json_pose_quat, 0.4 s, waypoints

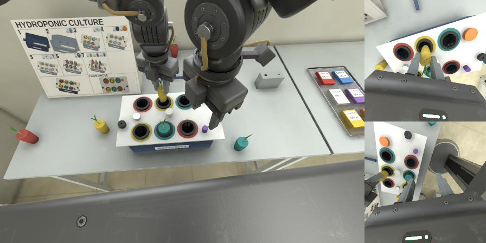R 298 -81 1141, 0 0 -100, -90 -44 0, 52. L 484 16 1027, 0 0 -100, -52 -85 0, 26. Base. Camera 115 -8 1445, 49 -6 -87, -12 -99 0
{"right": {"position": [0.298, -0.081, 1.141], "rotation": [0.000, -0.848, 0.530, -0.002], "gripper": 0.052}, "left": {"position": [0.484, 0.016, 1.027], "rotation": [0.000, -0.962, 0.272, 0.000], "gripper": 0.026}, "base": [0.000, 0.000, 0.000]}

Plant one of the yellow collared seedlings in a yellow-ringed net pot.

{"right": {"position": [0.299, -0.081, 1.141]}, "left": {"position": [0.485, 0.017, 0.978], "gripper": 0.020}}
